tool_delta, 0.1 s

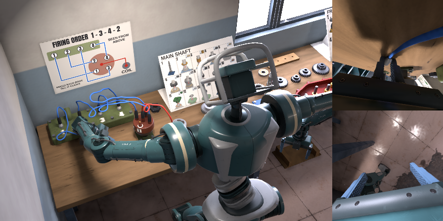R 568 1515 1215, 0 100 0, 92 0 -39, 110. L -294 1444 1224, 68 73 -2, 13 -10 99, 16. Base. Camera 2211, -2 70 71, 100 3 0

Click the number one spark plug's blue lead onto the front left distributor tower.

R500500500 L501496497500501502484
